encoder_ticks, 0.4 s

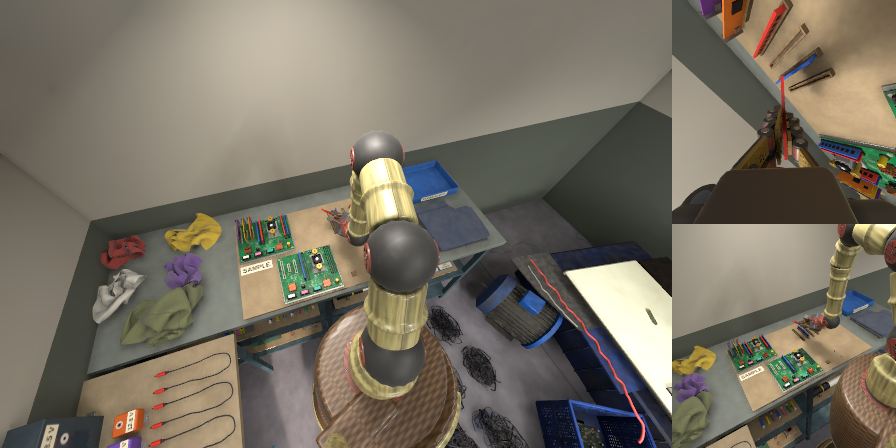R joints 34 28 49 99 162 51 -49, 588 -299 136, 78 -25 -57, -23 74 -64, 4. Torso joints 412. Base. Camera 35 141 1045, 46 -37 -81, -63 -78 0
2438,2361,2604,3172,3893,2629,1492,4,412,0,0,2048

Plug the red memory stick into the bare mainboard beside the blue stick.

2421,2343,2577,3150,3889,2468,1191,0,412,0,0,2048
